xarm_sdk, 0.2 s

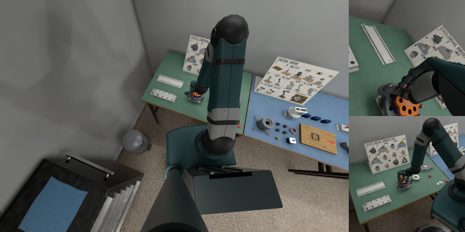R 508 -9 135, 2 -2 -100, 100 -3 2, 0, tips 15 40 124, 24 54 125, 6 55 125. Base. Camera -4 169 926, 36 -2 -93, -7 -100 0
arm.set_servo_cartesian([507.9, -9.1, 134.9, 178.9, 1.0, 88.2])
arm.set_gripper_position(1)
arm.move_thumb(15.0, 39.6, 124.0)
arm.move_index(24.2, 54.1, 125.4)
arm.move_middle(6.2, 55.4, 124.9)
base.move(0.0, 0.0, 0.0)

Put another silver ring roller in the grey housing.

arm.set_servo_cartesian([507.0, -9.0, 129.3, 179.0, 1.1, 88.1])
arm.set_gripper_position(2)
arm.move_thumb(16.0, 46.0, 122.1)
arm.move_index(23.1, 50.2, 123.9)
arm.move_middle(6.0, 52.7, 123.9)
base.move(-0.1, 0.0, 0.0)
